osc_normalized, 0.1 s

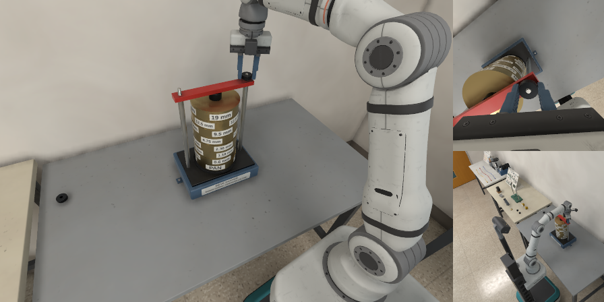R 603 -1 1149, 0 0 -100, -55 -84 0, 32. Base. Camera 68 422 1489, 59 -40 -70, -53 -85 3

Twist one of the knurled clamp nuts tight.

[-0.006, 0.002, -0.002, 0.000, 0.000, -0.338, 0.68, 0.000, 0.000, 0.000]
